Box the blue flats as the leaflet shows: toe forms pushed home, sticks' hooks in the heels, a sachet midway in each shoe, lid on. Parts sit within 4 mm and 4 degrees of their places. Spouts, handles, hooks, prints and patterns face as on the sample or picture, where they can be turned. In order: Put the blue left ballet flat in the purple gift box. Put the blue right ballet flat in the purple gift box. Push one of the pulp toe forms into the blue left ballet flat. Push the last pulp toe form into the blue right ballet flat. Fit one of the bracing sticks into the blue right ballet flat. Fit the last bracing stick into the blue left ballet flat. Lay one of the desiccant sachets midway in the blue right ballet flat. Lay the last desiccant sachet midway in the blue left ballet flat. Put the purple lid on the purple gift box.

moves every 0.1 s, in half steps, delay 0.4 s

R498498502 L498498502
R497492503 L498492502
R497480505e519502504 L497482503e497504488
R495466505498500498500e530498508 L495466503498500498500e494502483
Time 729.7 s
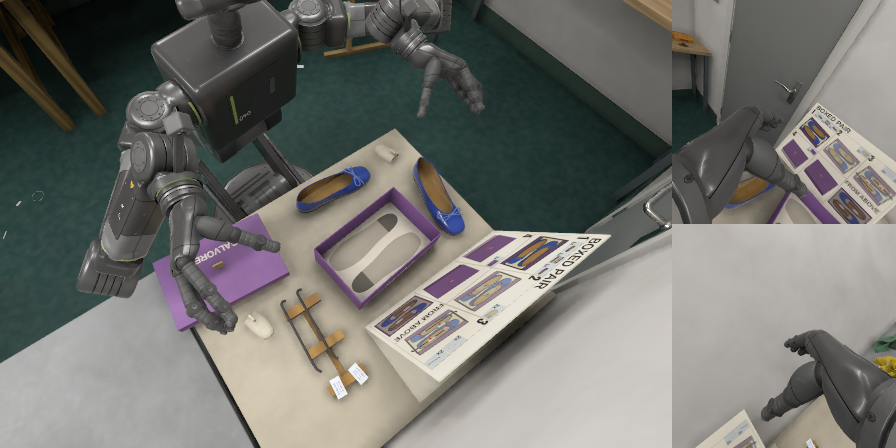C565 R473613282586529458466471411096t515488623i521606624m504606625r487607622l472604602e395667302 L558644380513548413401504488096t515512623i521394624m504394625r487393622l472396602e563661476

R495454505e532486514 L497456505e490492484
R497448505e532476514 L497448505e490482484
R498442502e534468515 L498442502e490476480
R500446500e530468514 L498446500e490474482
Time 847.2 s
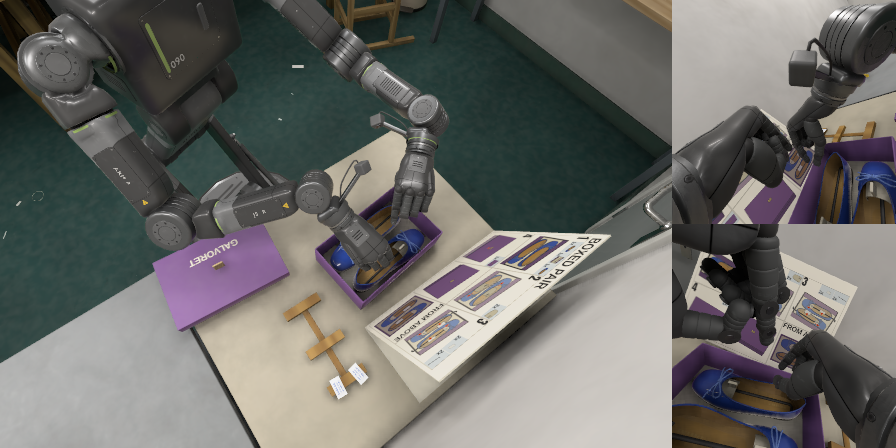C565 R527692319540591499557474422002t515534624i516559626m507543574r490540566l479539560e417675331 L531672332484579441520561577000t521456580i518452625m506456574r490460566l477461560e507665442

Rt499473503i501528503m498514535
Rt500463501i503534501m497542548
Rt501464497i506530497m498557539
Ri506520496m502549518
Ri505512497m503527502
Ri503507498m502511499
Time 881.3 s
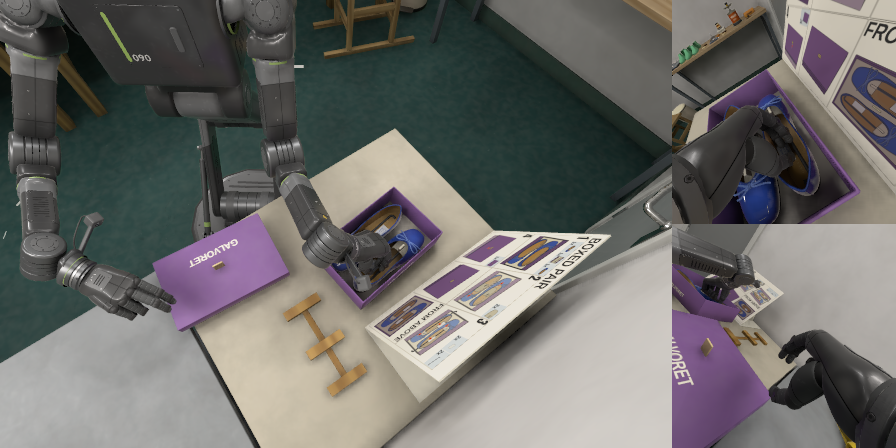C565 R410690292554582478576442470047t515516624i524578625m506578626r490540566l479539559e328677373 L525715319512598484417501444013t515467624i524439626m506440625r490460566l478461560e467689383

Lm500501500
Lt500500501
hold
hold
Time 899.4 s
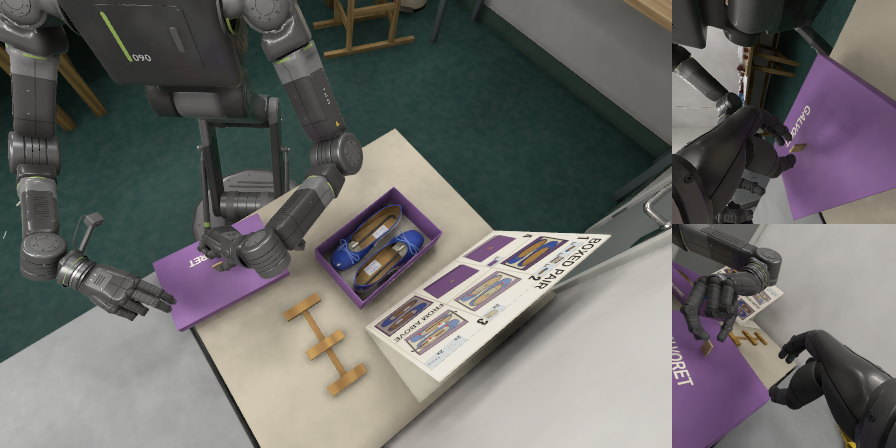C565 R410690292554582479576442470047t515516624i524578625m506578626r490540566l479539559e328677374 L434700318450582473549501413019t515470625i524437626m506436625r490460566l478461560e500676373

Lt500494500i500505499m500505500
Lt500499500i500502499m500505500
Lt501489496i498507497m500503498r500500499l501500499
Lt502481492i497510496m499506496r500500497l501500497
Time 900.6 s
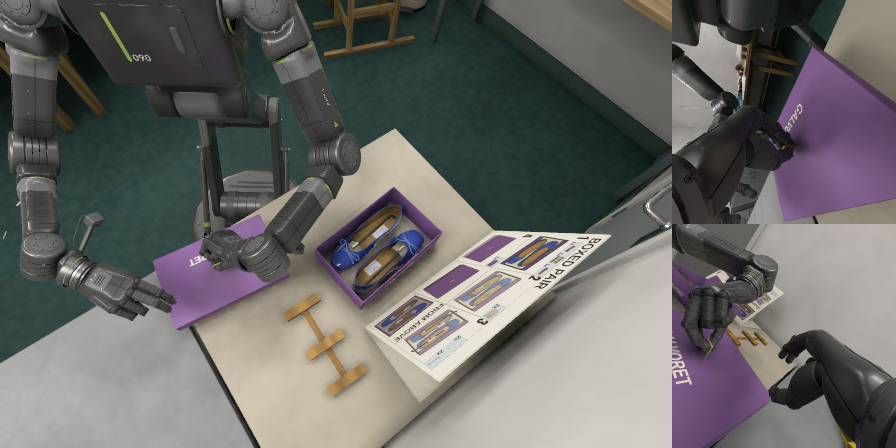C565 R410689292554582479576442470047t515516624i524578625m506578626r490540566l479539559e328677373 L433704317450582473549501413000t514460624i523447626m506446625r490460563l479461557e500676374

R500446502 L589460516502494502500e574468523
R500460502 L606466518502494502500e584462531
R500476502 L614470518502494502500r499499499l500499498e580460538
R500484502 L614476518504494501500e581452542
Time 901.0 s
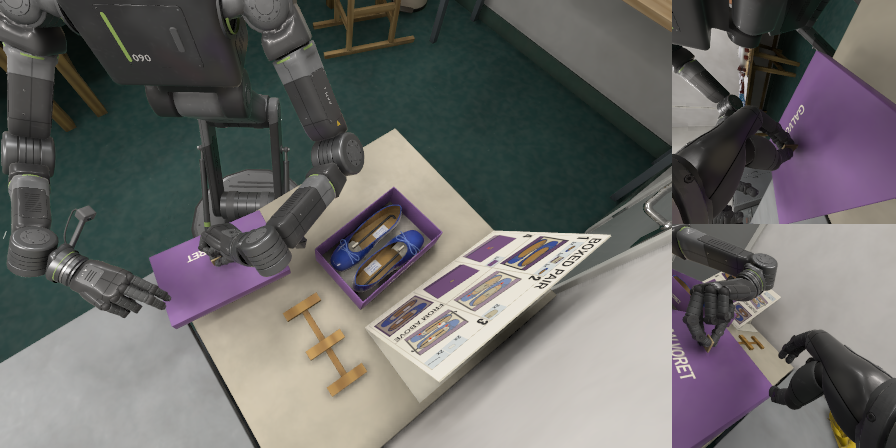C565 R410681292554582478576442470047t515516624i524578625m506578626r490540566l479539559e326674371 L436694318450582472550501413000t514460624i523447626m506446625r491460559l479461554e502674373

L614482518504492501500e575450543
L614490518504492501500r500499499e561458546
L617494520502494502500e551462546
L617496520502494500500e552448542
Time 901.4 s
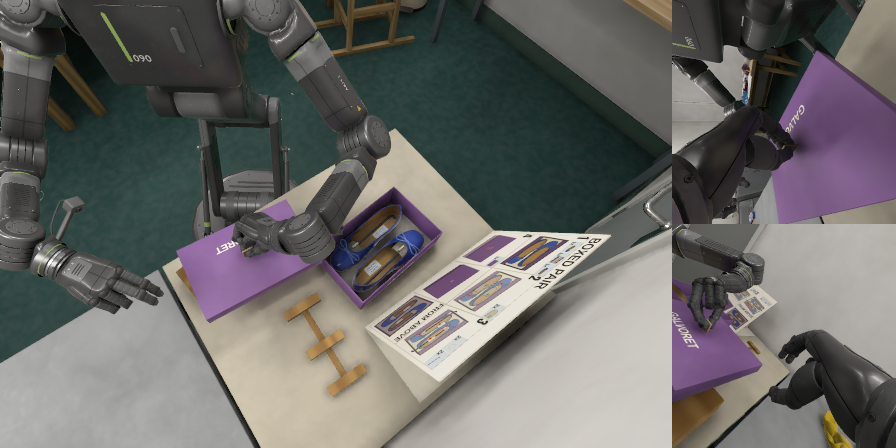C565 R411673292553582479576442470047t515516624i524578625m506578626r490540566l479539559e325672369 L457688321451582471553502415000t514460624i523447626m506446625r490459557l479459552e518668379

L617498520504494499500e549446539
L614498518504492501500
L614498518502492502500
L614496518502494500500
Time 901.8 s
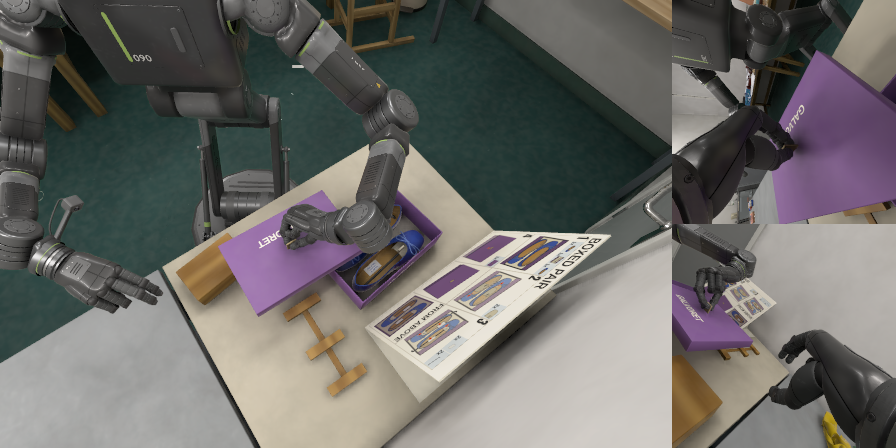C565 R411672292553582478576442470047t515516624i524578625m506578626r490540566l479539559e325671368 L480685324451582471558505418000t514460624i523447626m506446625r490458556l478459551e531658389

L606498518502494500500e518466508
L589498516504496499500e515464503
L568498512502496500500e510472498
L545498509
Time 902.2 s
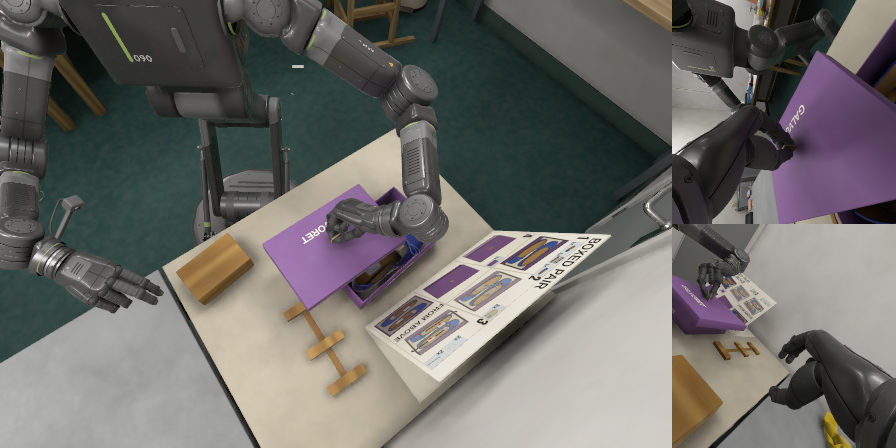C565 R411672292553582479576442470047t515516624i524578625m506578626r490540566l479539559e325672368 L504685328452582470562508422000t514460624i523447626m506446625r490458556l478459551e539649396

L526498507502498500500
L511498504
L502496502
hold
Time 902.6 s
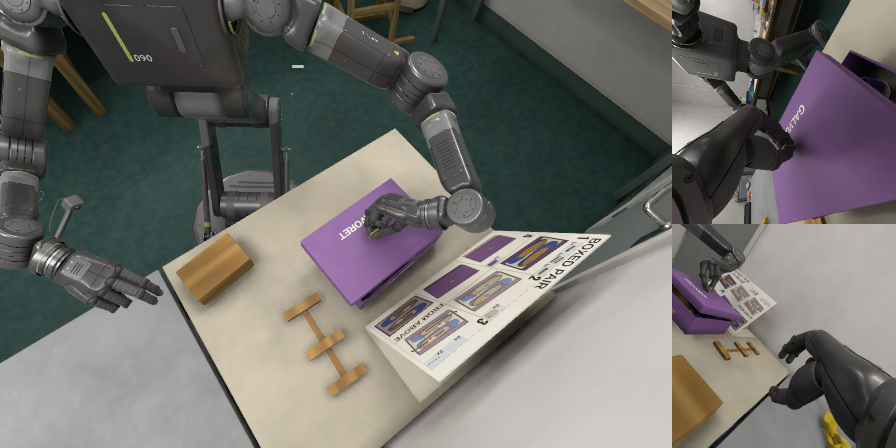C565 R411672292553582478576442470047t515516624i524578625m506578626r490540566l479539559e325672368 L524685331452582470564509424000t514460624i523447626m506446625r490458556l478459551e542643397

hold
L498498502
hold
hold
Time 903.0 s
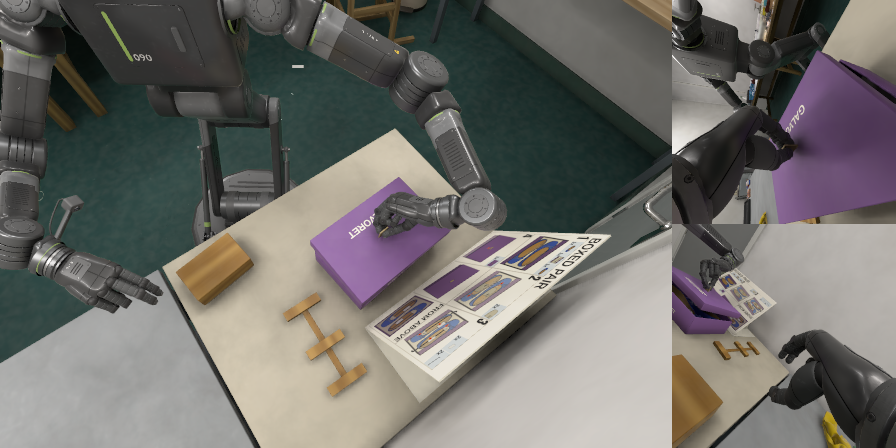C565 R411672292553582479576442470047t515516624i524578625m506578626r490540566l479539559e325671368 L528685331452583470565510425000t514460624i523447626m506446625r490458556l478459551e542642396

hold
hold
L496496501
hold
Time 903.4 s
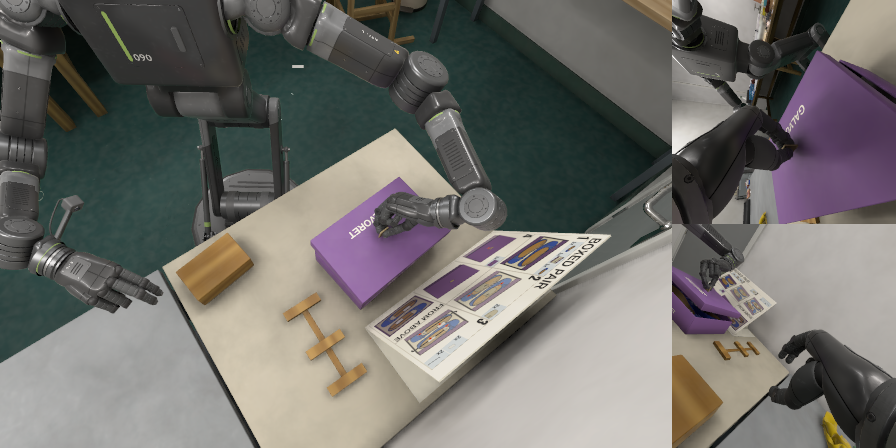C565 R411672292553582479576442470047t515516624i524578625m506578626r490540566l479539559e325671368 L528685331452583470565510425000t514460624i523447626m506446625r490458556l478459551e542642396

hold
hold
L498502502500500498500
L499508504502498498500
L499510504503498497500
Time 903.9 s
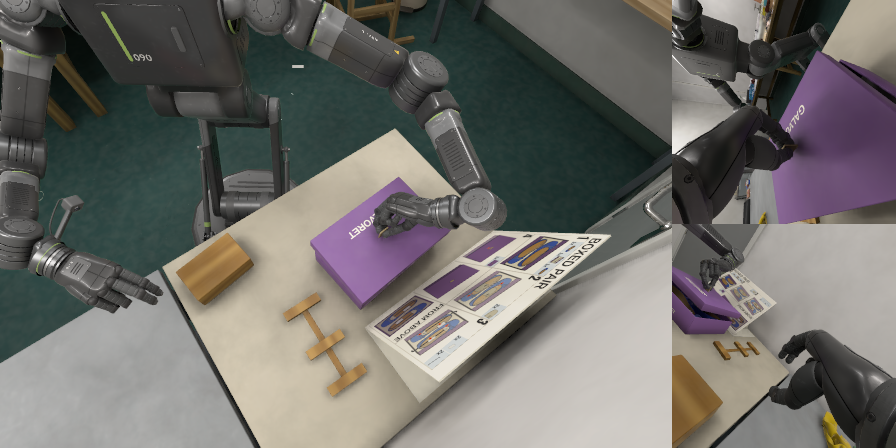C565 R411672292553582478576442470047t515516624i524578625m506578626r490540566l479539559e325671368 L528685331452583470565510425000t514460624i523447626m506446625r490458556l478459551e542642396

L499510504505498497500
L498510502505498497500
L498508502503498497500
L498504502502498498500
hold
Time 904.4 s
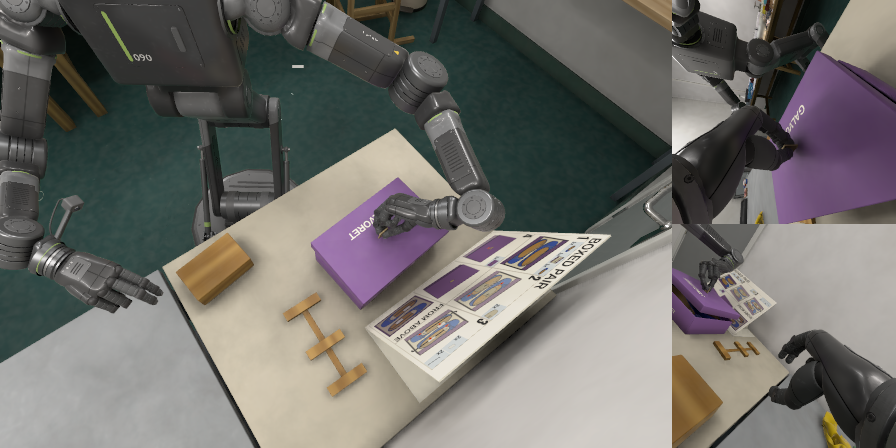C565 R411672292553582478576442470047t515516624i524578625m506578626r490540566l479539559e325671368 L528687332454584471566510425000t514460624i523447626m506446625r490458556l478459551e542643396

L498498502
hold
hold
L498500502
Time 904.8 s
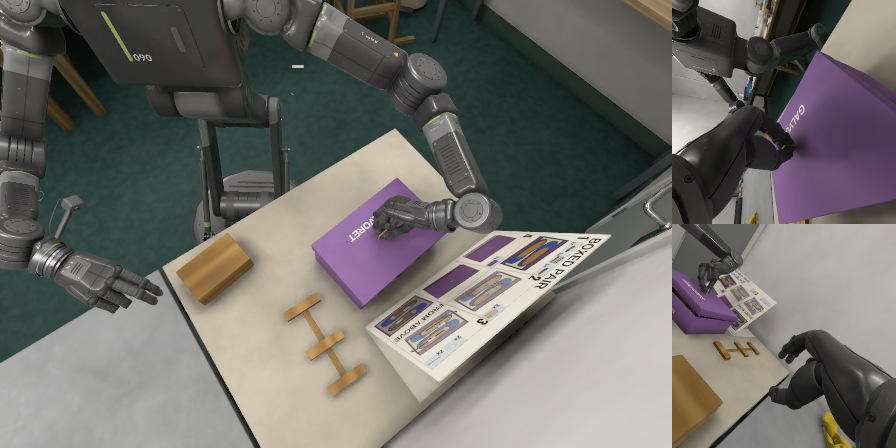C565 R411672292553582479576442470047t515516624i524578625m506578626r490540566l479539559e325671368 L528689332456585472567511426000t514460624i523447626m506446625r490458556l478459551e541644396

L498504502
L498508502502500500500
L498508502
L501508504
L499506506498500502500
L498504509497500503500
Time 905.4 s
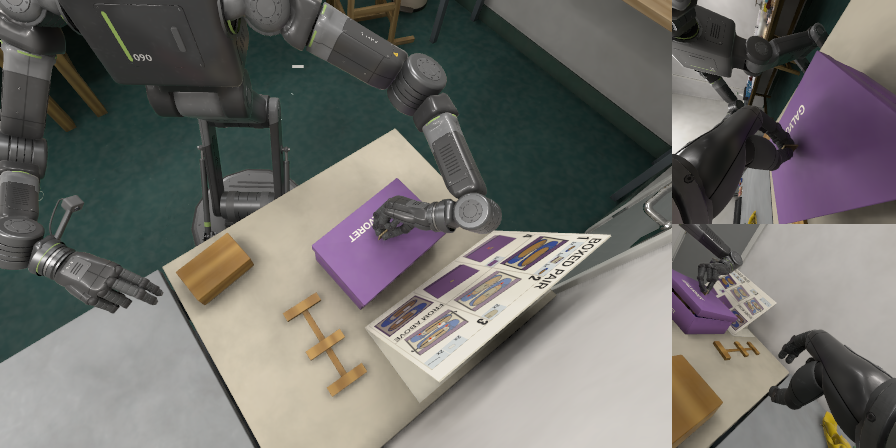C565 R411672292553582478576442470047t515516624i524578625m506578626r490540566l479539559e325671368 L528690332456585472567511427000t514460624i523447626m506446625r490458556l478459551e541644396

L496504509494500501500
L494504510493500497500
L495506505495500495500
L497508503497500497500
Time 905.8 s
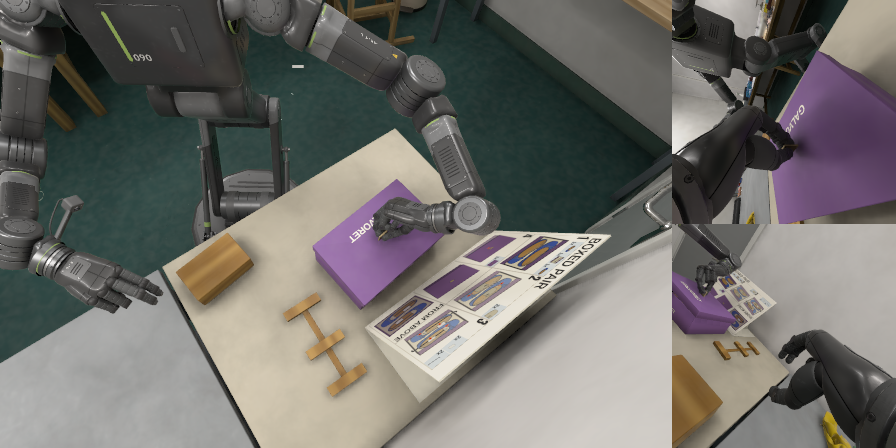C565 R411672292553582479576442470047t515516624i524578625m506578626r490540566l479539559e325671368 L528693332455585473567512427000t514460624i523447626m506446625r490458556l478459551e541645396

L498510500
L498510502
L498508502
L498508502
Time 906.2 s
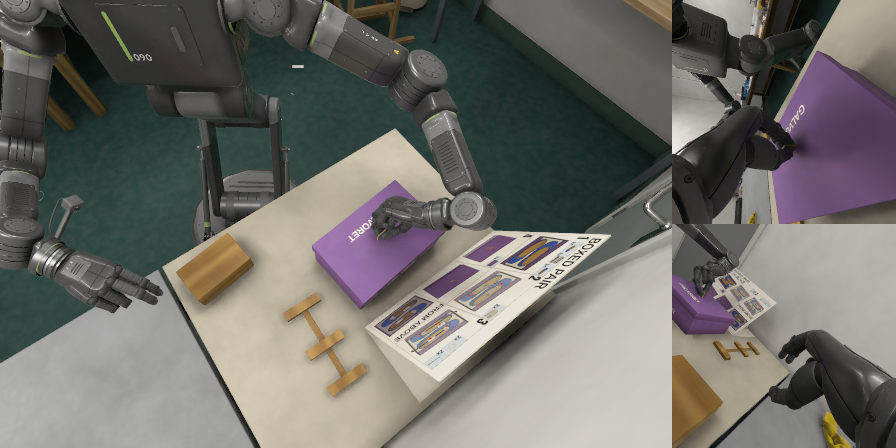C565 R411672292553582478576442470047t515516624i524578625m506578626r490540566l479539559e325671368 L528694333457585469567508426000t514460624i523447626m506446625r490458556l478459551e542644399

L498510502
L498510500
L498506500
hold
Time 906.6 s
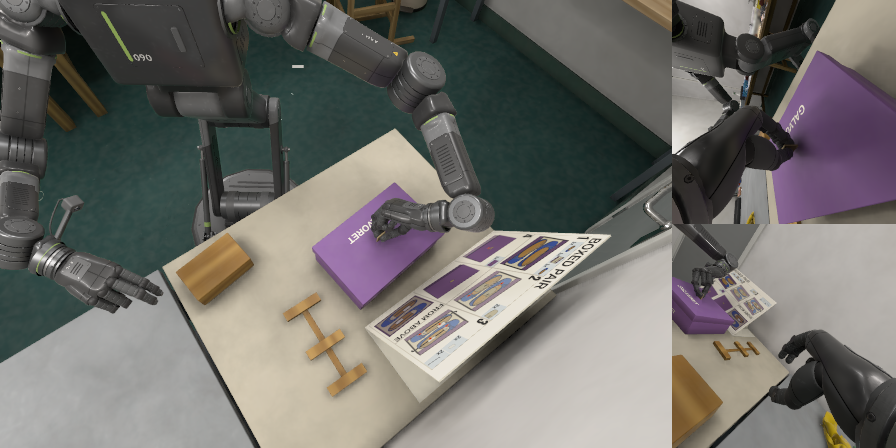C565 R411672292553582479576442470047t515516624i524578625m506578626r490540566l479539559e325671368 L528697333456585469567508426000t514460624i523447626m506446625r490458556l478459551e542645399

hold
L498500502t504480492i498512496m499508497r500499500l500499500
Lt502491497i500505498m500503499
Lt500501500i500500499m501500500r500501500l500501500
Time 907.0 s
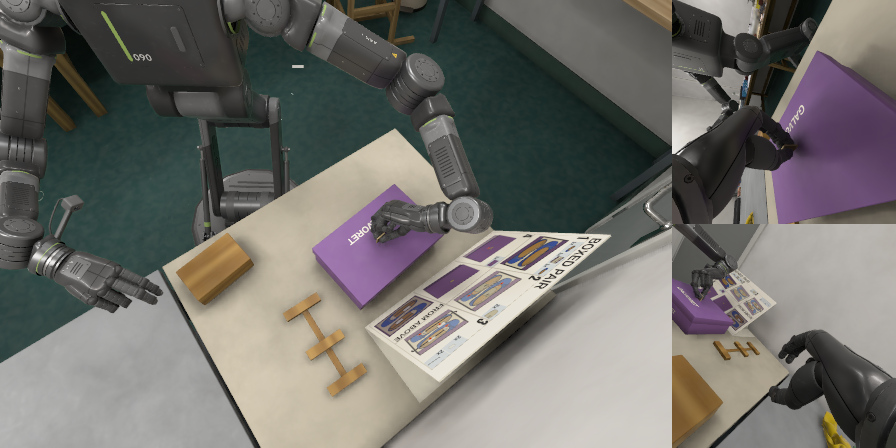C565 R411672292554582478576442470047t515516624i524578625m506578626r490540566l479539559e325671368 L528698333456585469567508426000t514460624i523447626m506446625r490458556l478459551e541646398

Lt500501500i499498500m500499500r500501500l500501500
Lt500501500i500494501m500498500
Lt500501499i500495500m500497499
Lt501503500i500494500m500496500
L498496500t501507499i500489498m500493500r500500503l500500503
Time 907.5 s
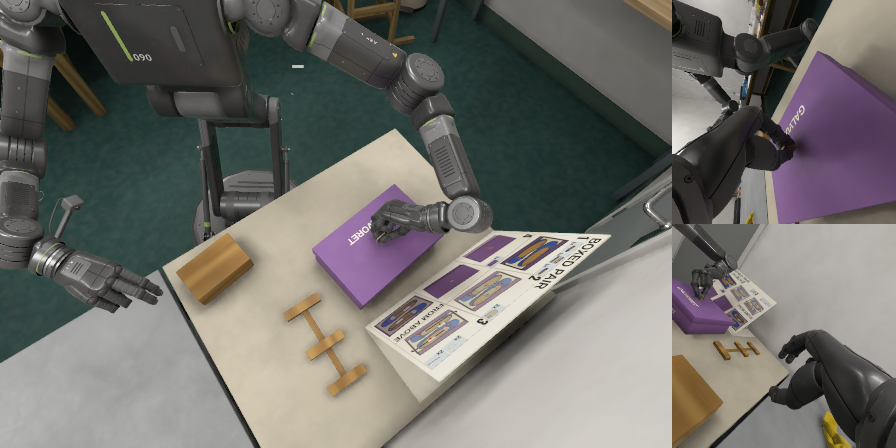C565 R411672292553582478576442470047t515516624i524578625m506578626r490540566l479539559e325671368 L528698334456585469567508426000t514462625i523448626m507446625r490458556l478459551e541646399

L498488500t502506500i501486498m500495501r500501504l501501503
L496478501t501504500i502490498r500501508l501502506
L497468503t501501500i501497499l501501504
L498458502i501502500
L500444502i500503500r500500502l500500502
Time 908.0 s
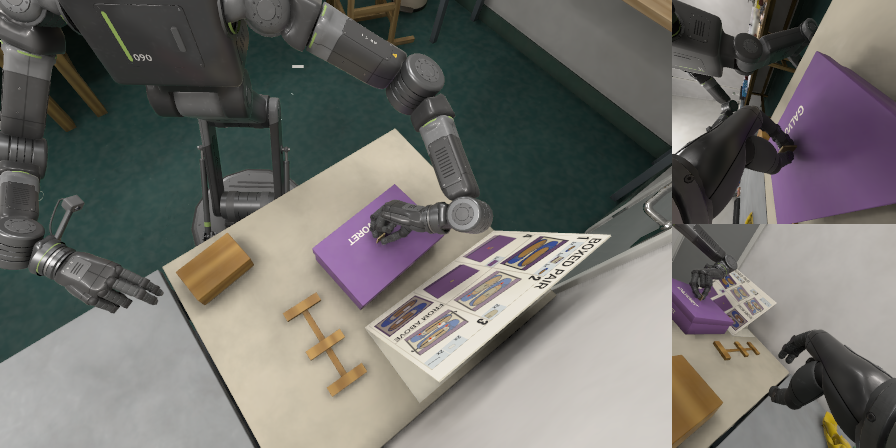C565 R411672292553582478576442470047t515516624i524578625m506578626r490540566l479539559e325671368 L528699333457585469567508426008t514465624i522444627m507441625r490459557l478459551e541646399

L498432500
L498426500r500500501l500500502
L496430501
L498446502e509476502
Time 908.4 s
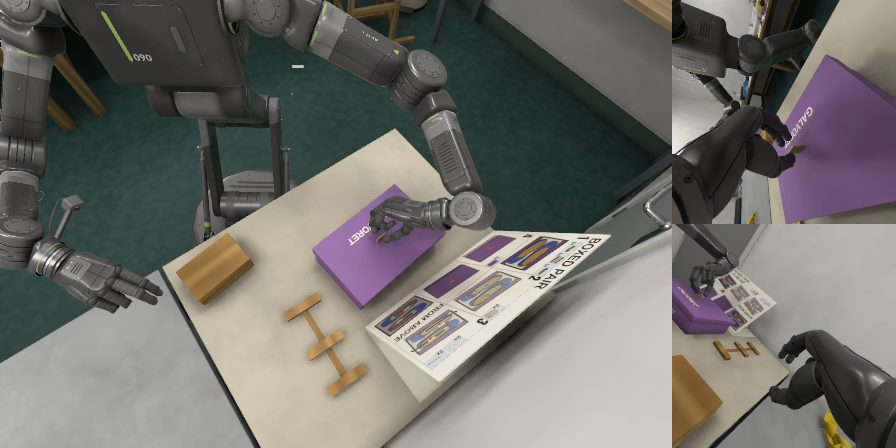C565 R411672292553582478576442470047t515516624i524578625m506578626r490540566l479539559e325671368 L528693334457585469567508426017t515469624i523436625m507438625r490460564l479461557e542644399

L498466502
L498482500
L496490501
hold
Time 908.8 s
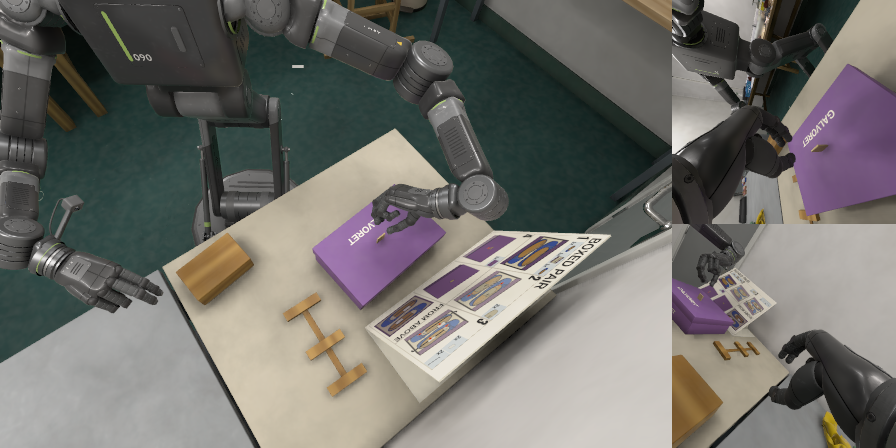C565 R411672292553582478576442470047t515516624i524578625m506578626r490540566l479539559e325671368 L528680333457585469567508426016t515469624i524437625m507438625r490460566l478461559e544639400

L498496502
hold
hold
hold
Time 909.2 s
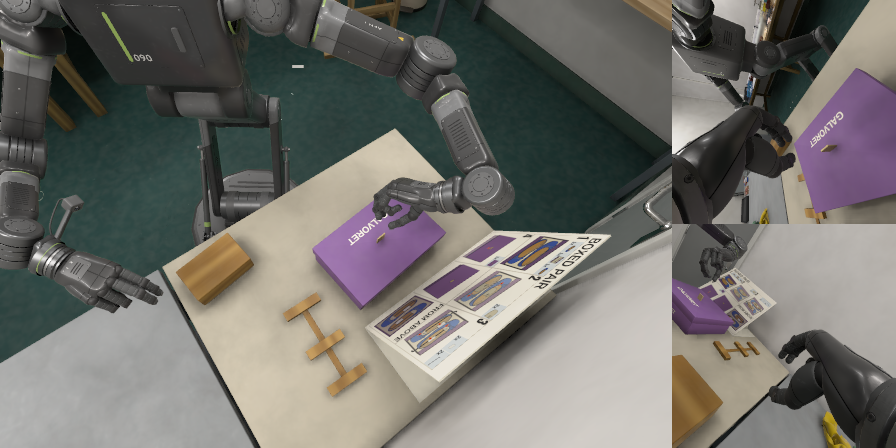C565 R411672292553582478576442470047t515516624i524578625m506578626r490540566l479539559e325672368 L528675333457585469567508426016t515469624i524437625m507438625r490460566l478461559e545637400

hold
hold
hold
hold
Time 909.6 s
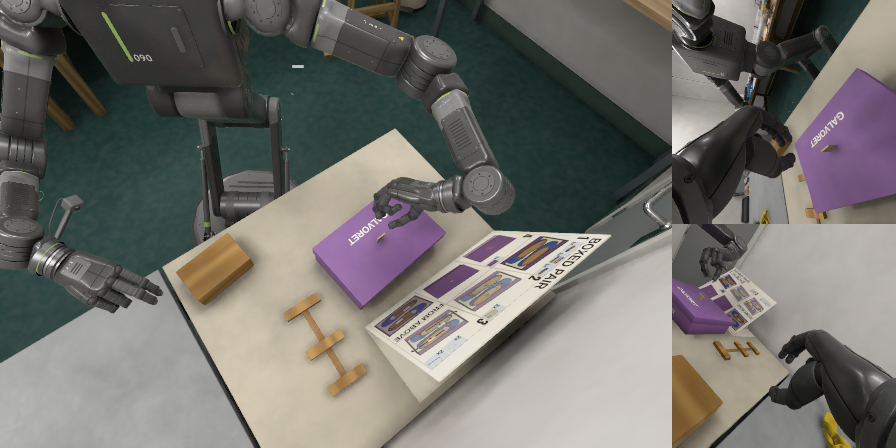C565 R411672292553582478576442470047t515516624i524578625m506578626r490540566l479539559e325672368 L528675333456585469567508426016t515469624i524437625m507438625r490460566l478461559e545637400

hold
hold
hold
hold
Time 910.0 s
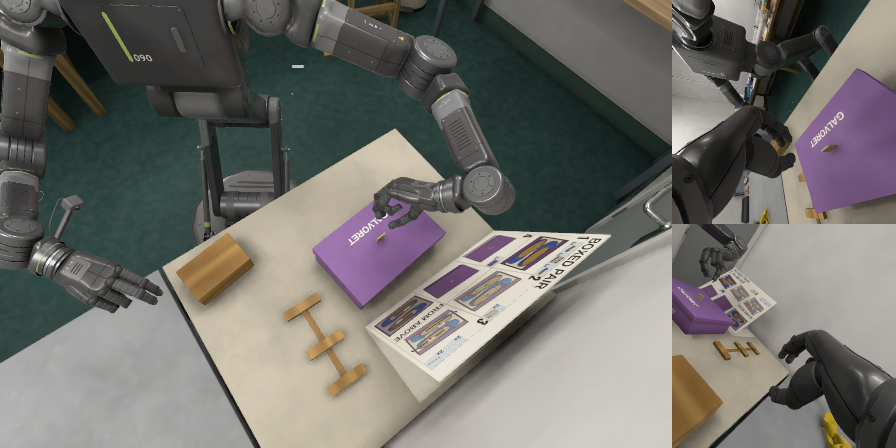C565 R411672292553582478576442470047t515516624i524578625m506578626r490540566l479539559e325672368 L528675333457585469567508426016t515469624i524437625m507438625r490460566l478461559e545637400

done
